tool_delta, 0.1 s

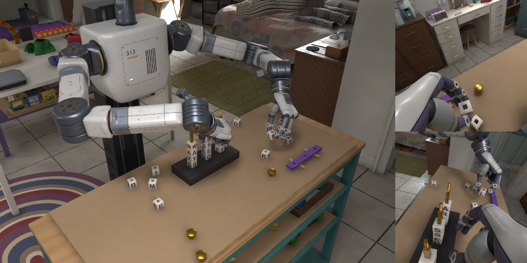R 31 618 918, -21 92 34, 85 0 53, 36, tips 15 21 124, 24 72 125, 6 72 125, -10 40 64, -21 39 58. L 252 649 1016, -34 92 -21, -51 0 86, 19, tips 15 -29 124, 24 -62 126, 7 -63 125, -10 -41 57, -21 -40 52. Base. Camera 1564, -1 53 85, 100 1 0

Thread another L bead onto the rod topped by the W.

R493473504492500517501t500499500i500499500m500500500r500500502l500500501 L537505500492501517485t502479493i498511496m499509496r500499499l500500500 B500500500
